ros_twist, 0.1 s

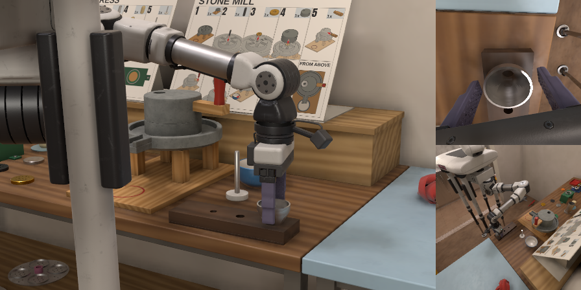R 535 -268 50, 0 0 -100, -100 -3 0, 76. Camera -526 -517 435, 92 30 -24, 31 -95 -1

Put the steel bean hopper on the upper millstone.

twist: {linear: {x: 0.000, y: 0.000, z: 0.000}, angular: {x: 0.00, y: 0.00, z: 0.00}}
gripper: {position: 0.036}
